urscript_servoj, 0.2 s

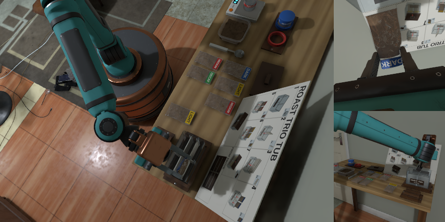R joints 5 5 105 89 37 -102, 877 66 999, 80 52 -31, -55 84 0, 46. Camera 984 97 1640, -39 1 -92, 45 87 -18
servoj([0.0949, 0.0931, 1.8408, 1.5534, 0.6409, -1.7772])
rq_move(147)

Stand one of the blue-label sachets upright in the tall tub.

servoj([0.0966, 0.1094, 1.8782, 1.6788, 0.6482, -1.8995])
rq_move(148)
